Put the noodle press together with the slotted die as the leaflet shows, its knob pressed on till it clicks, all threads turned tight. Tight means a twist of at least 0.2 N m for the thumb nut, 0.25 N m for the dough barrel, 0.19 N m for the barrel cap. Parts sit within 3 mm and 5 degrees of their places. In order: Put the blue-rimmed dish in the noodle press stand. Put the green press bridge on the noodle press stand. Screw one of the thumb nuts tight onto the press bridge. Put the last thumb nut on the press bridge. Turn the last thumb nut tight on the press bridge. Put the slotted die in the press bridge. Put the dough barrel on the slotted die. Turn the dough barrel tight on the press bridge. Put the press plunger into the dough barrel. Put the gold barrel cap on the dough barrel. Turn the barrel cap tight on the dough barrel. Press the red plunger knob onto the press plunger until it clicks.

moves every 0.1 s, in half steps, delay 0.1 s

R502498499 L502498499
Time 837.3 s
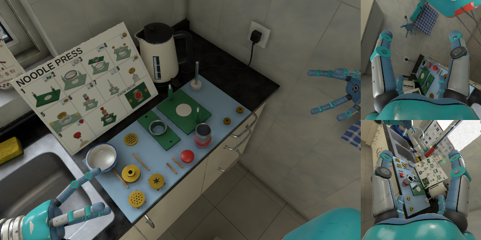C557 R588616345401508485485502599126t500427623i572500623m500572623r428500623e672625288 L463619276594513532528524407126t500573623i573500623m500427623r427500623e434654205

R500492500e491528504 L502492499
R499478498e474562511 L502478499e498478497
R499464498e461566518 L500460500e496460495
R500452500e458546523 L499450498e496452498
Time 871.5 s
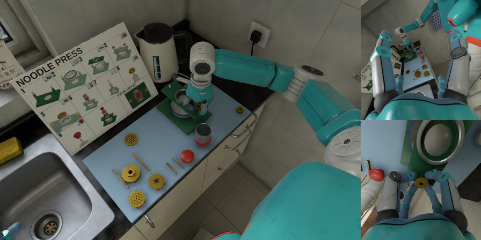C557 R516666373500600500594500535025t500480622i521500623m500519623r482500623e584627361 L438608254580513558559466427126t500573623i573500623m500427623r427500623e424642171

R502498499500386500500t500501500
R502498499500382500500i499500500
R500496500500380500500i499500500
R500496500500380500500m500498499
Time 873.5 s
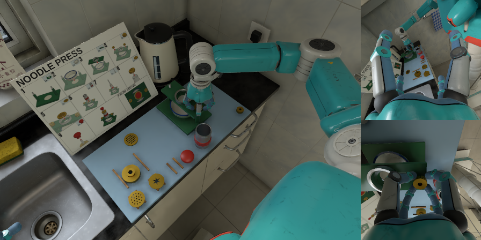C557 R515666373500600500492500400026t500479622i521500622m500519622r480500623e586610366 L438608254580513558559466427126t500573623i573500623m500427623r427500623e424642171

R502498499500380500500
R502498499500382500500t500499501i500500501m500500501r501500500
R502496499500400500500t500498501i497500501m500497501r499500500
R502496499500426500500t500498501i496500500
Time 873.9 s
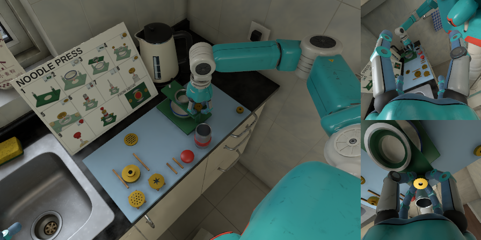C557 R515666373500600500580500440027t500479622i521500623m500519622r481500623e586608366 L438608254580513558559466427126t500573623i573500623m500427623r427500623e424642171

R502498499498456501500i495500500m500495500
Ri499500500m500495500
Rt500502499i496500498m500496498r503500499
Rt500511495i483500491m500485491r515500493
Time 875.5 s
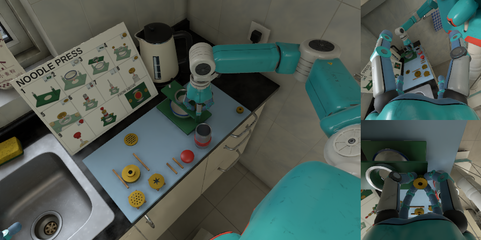C557 R515666372499600500485499401021t500481622i518500622m500514622r484500621e586610366 L438608254580513558559466427126t500573623i573500623m500427623r427500623e424642171

R502496499499620498500
R502496499499620498500t500515492i476501486m500477486r522501487
R503496498500618500500t500517491i473501483m500475483r525501485
R503496498500618500500t500519489i471501480m500472480r527501482
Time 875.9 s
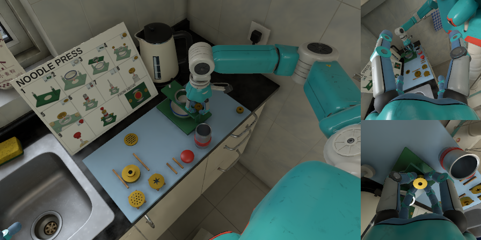C557 R515666373500600499414500450021t500481622i517500622m500514622r484500622e586613365 L438608254580513558559466427126t500573623i573500623m500427623r427500623e424642171

R502496496500618500500
R502496496500620500500i471501481r527501482
R502494496500620500500i471501481m500472481r527501482
R502494496500620500500e500510497
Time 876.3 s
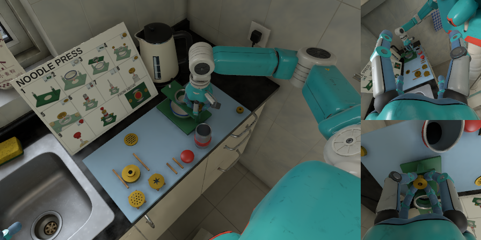C557 R515667373500600500407500536020t500481622i517500622m500514622r484500622e586616364 L438608254580513558559466427126t500573623i573500623m500427623r427500623e424642171

R501496494500620500500
R501494494498618501500
R501494494498618501500
R501494494500618500500
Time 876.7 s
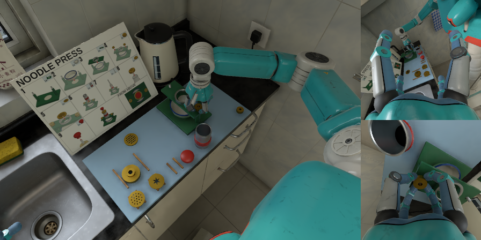C557 R515667374500600500470500595020t500481621i517500622m500515622r484500622e586619363 L438608254580513558559466427126t500573623i573500623m500427623r427500623e424642171

R500494493500618500500
R500494493501618502500
R498494494501618502500e497518492
R498494494498616501500t500515492i476501485m500476485r523501486
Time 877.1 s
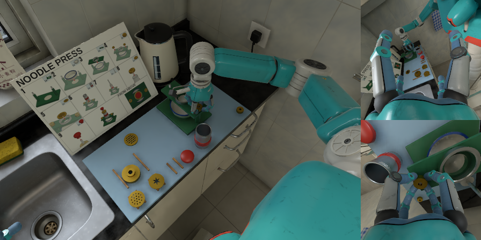C557 R516667373500600500546500589020t500481621i517500622m500515622r484500622e585624362 L438608254580513558559466427126t500573623i573500623m500427623r427500623e424642171

R496494495498596501500t500506498i490500496m500490496r509500496
R496494495500566500500t500499500i501500500m500501500r499500500
R498494497501516502500t500498500i502500500m500502500r498500500
R498496497501466502500
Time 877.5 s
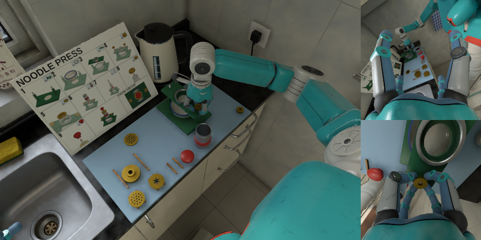C557 R516667373500600499596500528022t500480622i519500623m500516623r483500622e584627360 L439608254580513558559466427126t500573623i573500623m500427623r427500623e424642171

R499498498500424500500t500499500
R499498498500396500500t500501500
R500498500500384500500
R500496497500380500500m500497499
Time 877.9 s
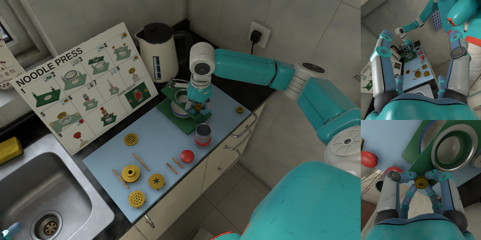C557 R515667373500600500572500569027t500479622i520500623m500519623r481500622e585625361 L438608254580513558559466427126t500573623i573500623m500427623r427500623e424642171

R500496497500382500500t500501500m500497498
R500498497500382500500m500496498
R500498500498380501500
R502498499500380500500m500495498
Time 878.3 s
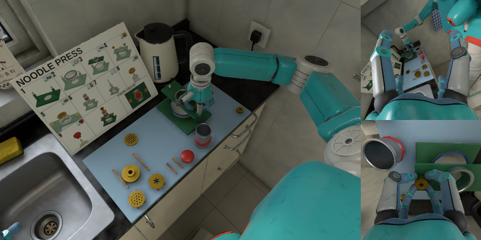C557 R515666373500600500491500600026t500481622i520500623m500520623r481500622e586620363 L438608254580513558559466427126t500573623i573500623m500427623r427500623e424642171

R500496497500382500500m500495498
R500496497500382500500
R500498497500380500500m500495498
R500498497500380500500m500495498
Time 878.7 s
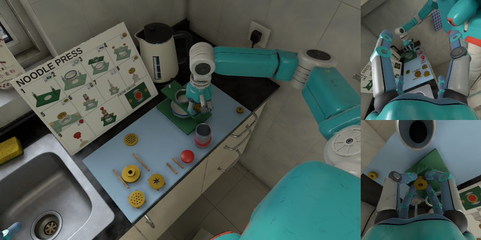C557 R515666373500600500417500555025t500481622i520500623m500519623r480500622e586616364 L438608254580513558559466427126t500573623i573500623m500427623r427500623e424642171

R502498499500382500500m500495498r502500499
R502498499500382500500m500495498
R502498499500382500500m500495498
R502496499500380500500r503500499
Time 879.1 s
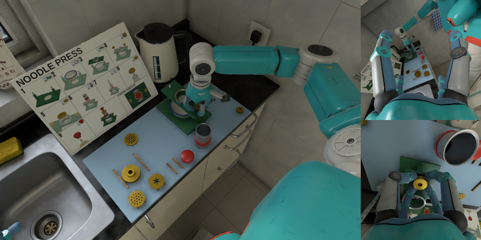C557 R515667373500600500405500470024t500480622i520500623m500518622r480500622e586613365 L438608254580513558559466427126t500573623i573500623m500427623r427500623e424642171

R502496499500380500500
R502496499500382500500t500502499
R502498499500382500500
R502498499500380500500
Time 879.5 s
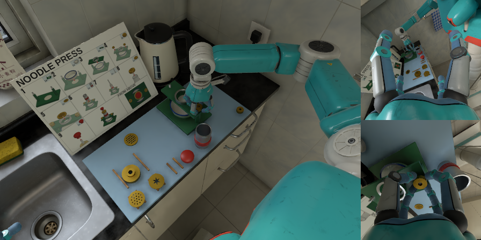C557 R515666373500600499464499407024t500480622i520500623m500517622r481500622e586611366 L438608254580513558559466427126t500573623i573500623m500427623r427500623e424642171

R502496499500382500500r502500499
R502496499500384500500t500498501i498500501m500500501r498500501
R500498500501404502500i496500500m500502501r497500501
R500498500501432502500i499500500
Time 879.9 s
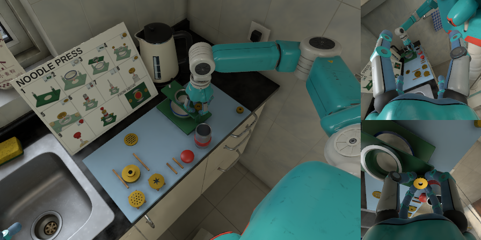C557 R515666373500600499550499413024t500479622i520500623m500517622r481500622e586609366 L438608254580513558559466427126t500573623i573500623m500427623r427500623e424642171

R500496500500462500500t500507497i489500494m500490495r509500496
Rt500515493i478500487m500478488r522500489
Rt500521488i470500480m500471480r529500482
Rt500518490m500472481r525500484
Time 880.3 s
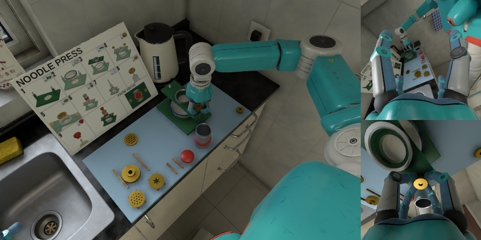C557 R515666373500600500575500434023t500481622i518500623m500517622r482500621e586608366 L438608254580513558559466427126t500573623i573500623m500427623r427500623e424642171

R499496498500502500500t500515492i475500484m500476484r521500487
R499496498500522500500t500512494i479500488m500479488r518500490
R499496498501546502500t500514492i476500485m500477485r521500488
R499496498501578502500t500516491i473500483m500474483r523500486
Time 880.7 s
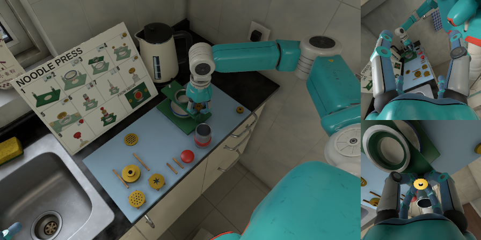C557 R515667373500600500567500426020t500482621i518500622m500516622r484500621e586608366 L438608254580513558559466427126t500573623i573500623m500427623r427500623e424642171

R499496498500604500500t500517491i472500482m500473482r524500485
R499496498500616500500
R499496498500620500500t500517490
R502496499500620500500e497504500
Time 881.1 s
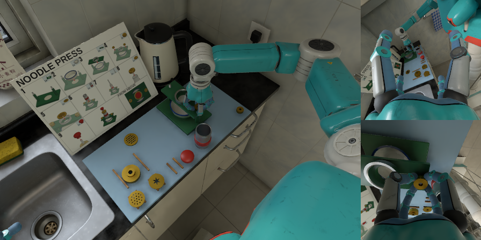C557 R515667373500600500496500400020t500482621i517500622m500515621r484500621e586610366 L438608254580513558559466427126t500573623i573500623m500427623r427500623e424642171

R502496499500620500500
R502496499500618500500t500512494i479500488m501479488r518500490
R502496499500618500500t500511494i480500489m501481489r517500491
R502496499500618500500m501481489
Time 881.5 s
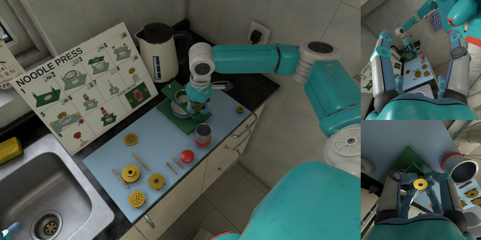C557 R515667373500600499420500440020t500482621i517500622m500516622r484500621e586612366 L438608254580513558559466427126t500573623i573500623m500427623r427500623e424642171

R500496497500618500500m501481489
R502496496500620500500
R502496496500620500500t500513494i479500488m501480488r519500490
R502496496500618500500t500515492i476500485m501477485r522500487
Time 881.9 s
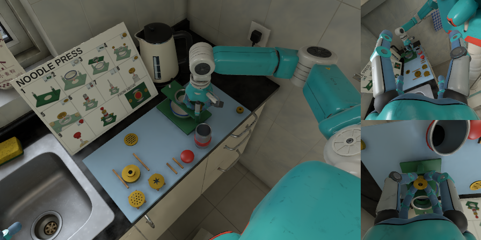C557 R515667373500600500403500526021t500482621i517500622m500516622r483500621e586615365 L438608254580513558559466427126t500573623i573500623m500427623r427500623e424642171

R502496496500618500500t500517491i474500483m501474483r524500485
R502496496500618500500t500517490i473500482m501473482r526500483
R501496494500618500500m501473481e498512497
R501496494500620500500m501473481
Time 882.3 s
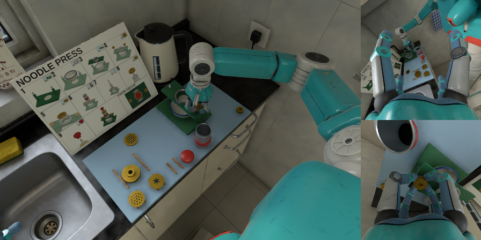C557 R515667373500600500449500586020t500482621i517500622m500516622r483500621e586619364 L438608254580513558559466427126t500573623i573500623m500427623r427500623e424642171

R499494496498620501500
R499494496498618501500
R499496496500618500500
R499494496500618500500
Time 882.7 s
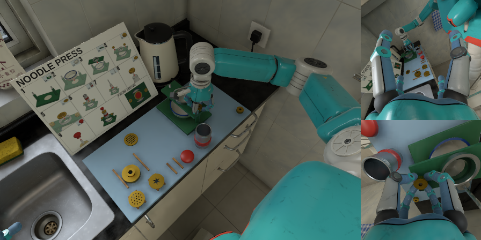C557 R516667373500600499535501594020t500482621i517500622m500516622r484500621e585622362 L438608254580513558559466427126t500573623i573500623m500427623r427500623e424642171

R499494496501616502500t500514493i477500487m501477486r521500488
R498494497501596502500t500505498i491500496m500491496r509500496
R498494497500566500500t500499500i501500500m500501500r499500500
R498496497500516500500t500498500i502500500m500501500r498500500e498496501
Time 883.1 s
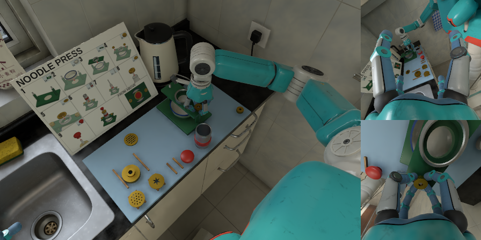C557 R516667373500600499595500532021t500482622i518500622m500516622r483500621e584627360 L439608254580513558559466427126t500573623i573500623m500427623r427500623e424642171

R498496497500466500500
R499496498500424500500m500499499
R500496500501396502500t500501500i499500499
R500496500501384502500i498500499
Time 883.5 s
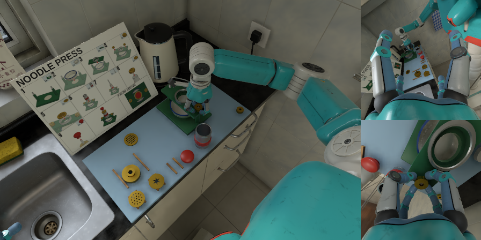C557 R515667373500600499585500553026t500480621i521500623m500519623r481500621e584625361 L438608254580513558559466427126t500573623i573500623m500427623r427500623e424642171

R500498497500382500500m500497499r501500500
R500498497500380500500
R502496499500380500500
R502496499500382500500m500496498r502500499
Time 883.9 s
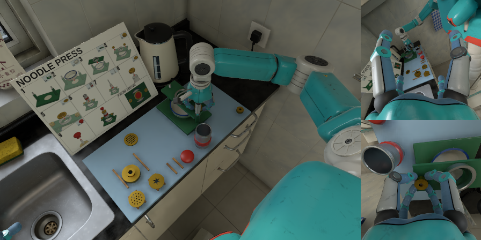C557 R515667373500600500502500600025t500481621i519500622m500520623r481500622e585621363 L438608254580513558559466427126t500573623i573500623m500427623r427500623e424642171

R499498498500382500500m500495498
R502496499500380500500
R500496497500382500500m500495498
R500496497500382500500r503500499
